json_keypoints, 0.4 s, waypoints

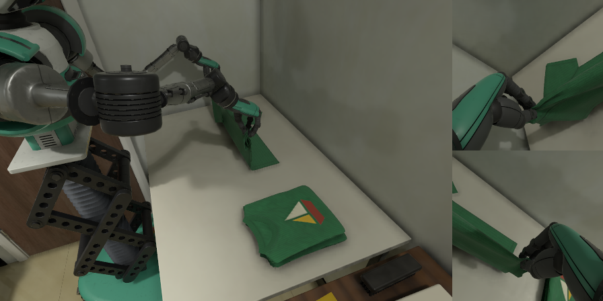R 555 -133 949, 0 1 -100, 100 0 0, 0, tips 13 39 125, 22 51 126, 1 51 125, -12 47 122, -28 49 109. L 558 285 948, 1 0 -100, -100 -1 -1, 1, tips 16 -36 125, 21 -52 126, 8 -52 126, -12 -47 122, -28 -49 109. Base. Camera 305 -790 1419, 20 76 -62, 95 -31 -8
{"right": {"points": [554.5, -133.8, 1069.4, 544.6, -132.9, 949.4, 564.6, -132.8, 949.4], "thumb": [12.6, 38.6, 124.8], "index": [21.5, 51.0, 125.9], "middle": [1.4, 50.7, 125.5], "ring": [-12.4, 47.0, 122.1], "little": [-27.9, 48.9, 109.2]}, "left": {"points": [557.5, 285.3, 1068.2, 548.0, 284.8, 948.2, 568.5, 284.9, 948.3], "thumb": [15.9, -36.5, 125.4], "index": [21.0, -52.2, 126.2], "middle": [7.5, -51.8, 125.9], "ring": [-12.4, -47.5, 122.0], "little": [-28.0, -49.1, 109.3]}, "base": [0.0, 0.0, 0.000]}

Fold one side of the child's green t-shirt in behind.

{"right": {"points": [524.1, -135.0, 1055.7, 514.3, -133.8, 935.6, 534.3, -134.2, 935.7], "thumb": [19.9, 78.3, 102.7], "index": [18.5, 27.7, 114.3], "middle": [4.6, 39.2, 119.2], "ring": [-12.4, 47.8, 122.0], "little": [-27.8, 48.9, 109.3]}, "left": {"points": [523.2, 285.7, 1056.2, 520.6, 285.3, 935.8, 540.6, 285.4, 937.0], "thumb": [20.3, -77.5, 103.6], "index": [18.7, -27.0, 114.1], "middle": [5.2, -39.6, 119.6], "ring": [-12.4, -47.3, 122.0], "little": [-27.1, -49.6, 109.3]}}
